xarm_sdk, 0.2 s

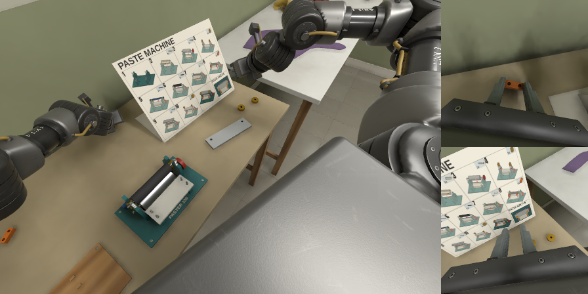R 558 -442 998, 74 -6 -67, -9 -100 0, 24. L 790 -9 831, 72 -12 -68, -16 -99 0, 37. Base. Camera 109 -44 1393, 47 -34 -81, -59 -80 0
right.set_servo_cartesian([558.5, -441.9, 997.9, -180.0, -47.7, -4.9])
right.set_gripper_position(184)
left.set_servo_cartesian([789.5, -9.1, 830.7, -179.8, -46.9, -9.7])
left.set_gripper_position(289)
base.move(0.0, 0.0, 0.0)

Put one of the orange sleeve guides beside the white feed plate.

right.set_servo_cartesian([558.1, -441.5, 998.2, -180.0, -47.7, -4.9])
left.set_servo_cartesian([772.6, -13.8, 866.5, -179.7, -46.9, -11.7])
left.set_gripper_position(0)
